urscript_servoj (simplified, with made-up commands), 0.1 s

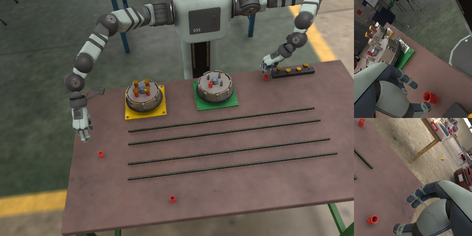R joints 125 45 28 47 34 -34 -65, 624 -519 157, 0 0 -100, 100 -6 0, 40, tips 13 13 105, 20 65 105, 5 65 105, -9 34 56. L joints 152 82 29 128 60 -34 -132, 316 266 58, -1 0 -100, 5 100 0, 18, tips 13 -18 105, 13 -61 105, 6 -36 62, -8 -34 56. Torso joints 662. Base. Camera 1333 -176 1052, -63 -1 -78, 10 99 -9
right: servoj([2.1751, 0.7774, 0.4860, 0.8139, 0.6012, -0.5993, -1.1269])
right: rq_move(129)
right: set_thumb([0.013, 0.013, 0.105])
right: set_index([0.020, 0.065, 0.105])
right: set_middle([0.005, 0.065, 0.105])
right: set_ring([-0.009, 0.034, 0.056])
left: servoj([2.6454, 1.4344, 0.5124, 2.2282, 1.0422, -0.5875, -2.3024])
left: rq_move(199)
left: set_thumb([0.013, -0.018, 0.105])
left: set_index([0.013, -0.061, 0.105])
left: set_middle([0.006, -0.036, 0.062])
left: set_ring([-0.008, -0.034, 0.056])
set_torso([0.662])
set_base([0.000, 0.000, 0.0000])

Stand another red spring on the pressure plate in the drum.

right: servoj([2.1737, 0.7766, 0.4861, 0.8122, 0.6007, -0.6003, -1.1266])
right: set_ring([-0.009, 0.034, 0.055])
left: servoj([2.5748, 1.4046, 0.4859, 2.2267, 0.9561, -0.5403, -2.3069])
left: set_middle([0.006, -0.037, 0.062])
set_base([0.000, 0.000, 0.0001])
